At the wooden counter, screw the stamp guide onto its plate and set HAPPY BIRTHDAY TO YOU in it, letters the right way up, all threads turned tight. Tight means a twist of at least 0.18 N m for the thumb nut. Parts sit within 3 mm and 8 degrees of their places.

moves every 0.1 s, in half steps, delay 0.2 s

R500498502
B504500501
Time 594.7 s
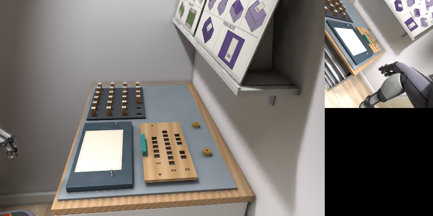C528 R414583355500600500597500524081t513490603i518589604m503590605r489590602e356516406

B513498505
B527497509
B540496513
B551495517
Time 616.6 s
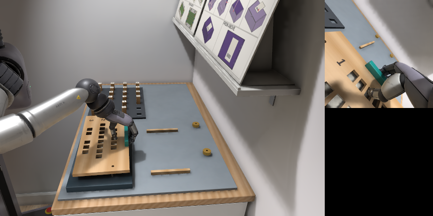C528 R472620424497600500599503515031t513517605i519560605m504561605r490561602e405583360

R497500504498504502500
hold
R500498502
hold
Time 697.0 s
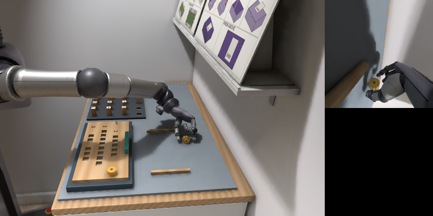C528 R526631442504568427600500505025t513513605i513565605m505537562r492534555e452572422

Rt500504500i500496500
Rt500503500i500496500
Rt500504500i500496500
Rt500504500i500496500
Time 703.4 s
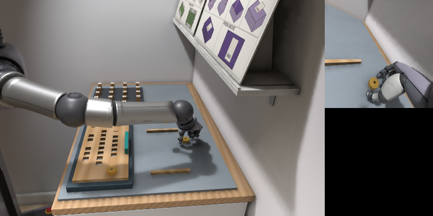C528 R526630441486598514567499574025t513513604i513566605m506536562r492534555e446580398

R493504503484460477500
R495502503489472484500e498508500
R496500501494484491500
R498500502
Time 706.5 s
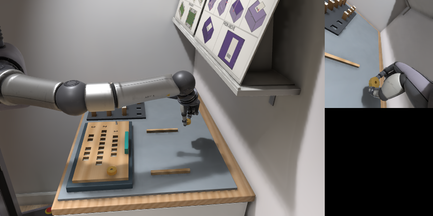C528 R525612441500600500544500590013t513521604i512556605m506537553r492535548e446572399

B481541478
R489490506 B479545477
B480541479
B485530484
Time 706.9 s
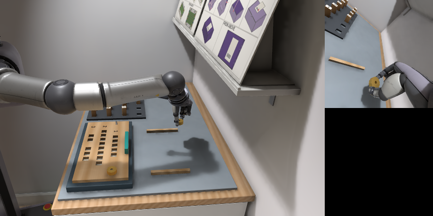C528 R514612443500600500549500587013t513521604i512556605m506537553r492536547e430572405

B493515491
hold
hold
hold
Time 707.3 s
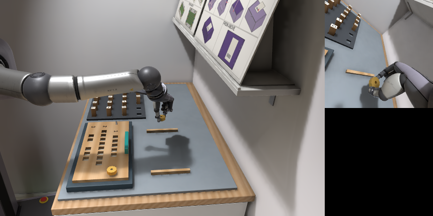C528 R503611445501600500552500585013t513521604i512556605m506537553r492536547e422572409

hold
hold
hold
hold
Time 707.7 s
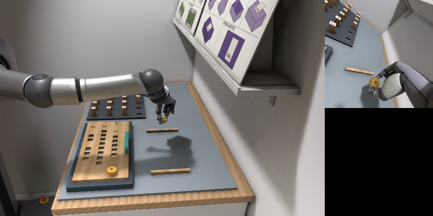C528 R504612444500600500552500585013t513521604i512556605m506537553r492536547e422572408

hold
hold
R491498504500496500500
R485498505500490500500
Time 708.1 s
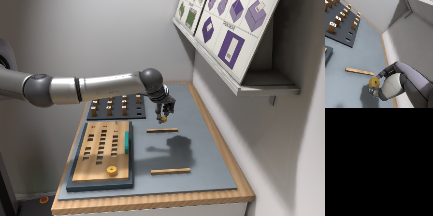C528 R504612444500600500552500585013t513521604i512556605m506537553r492536547e422572408

R472500509500480500500
R461502511500472500500
R450504515500464500500
R444506516500458500500
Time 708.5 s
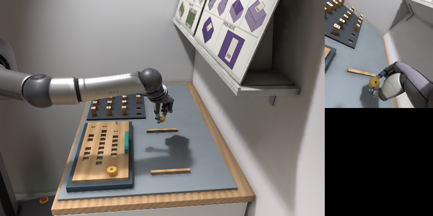C528 R501612445500600500544500590013t513521604i512556605m506537553r492536547e421573407

R440506517500454500500
R439506519500454500500
R439504519500454500500
R439504519500454500500
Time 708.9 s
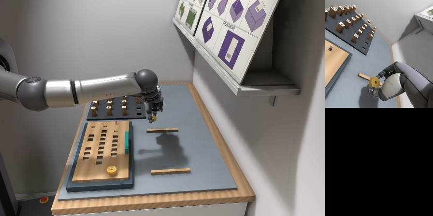C528 R493614447500600500523500597013t513521604i512556605m506537553r492536547e419573403

R440504517500454502500
R440504517500454502500
R439504519500454502500
R439504519500454500500e496512491
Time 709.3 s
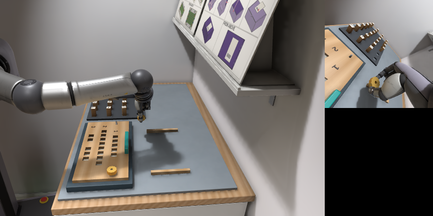C528 R481615451500600500492500600013t513521604i512556605m506537553r492536547e417574401

R439504519500454500500
R440502517500454500500
R440502517500454500500
R442502517500454502500
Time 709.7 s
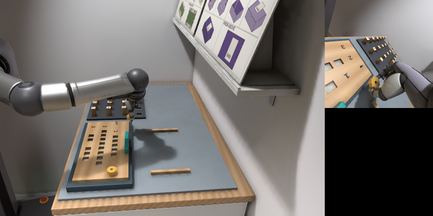C528 R471616454500600500465500594013t513521604i512556605m506537553r492536547e417575400

R450500517500462502500
R461498513500470502500
R474500509500480500500
R485502505
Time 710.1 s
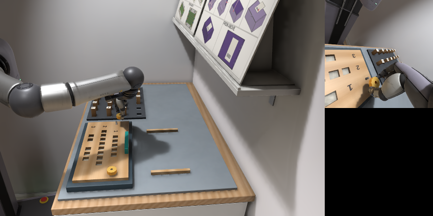C528 R463616456500600500444500583013t513521604i512556605m506537553r492536547e416575399

R491506502
R496508501
R498508502
R500504502500500500500
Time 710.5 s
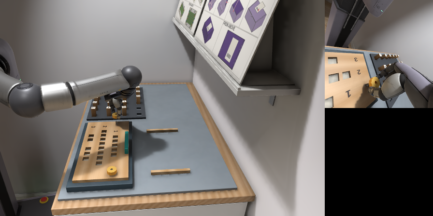C528 R461617456500600500440500580013t513521604i512556605m506537553r492536547e416575399

hold
hold
hold
R498500502
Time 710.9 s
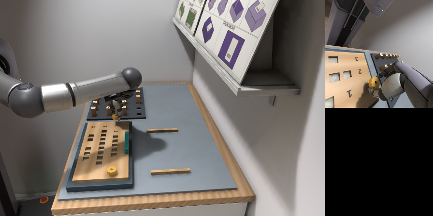C528 R461618457500600500440500580013t513521604i512556605m506537553r492536547e416576399

R497502504
R497506504
R497510504
R497512504
R498512502
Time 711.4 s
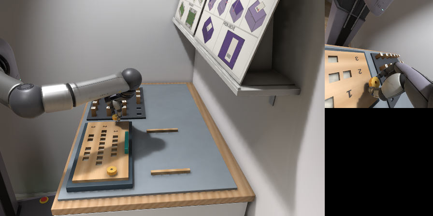C528 R461619457500600500440500580013t513521604i512556605m506537553r492536547e416576399

R500510502
R500510502
R498510502
R498510502
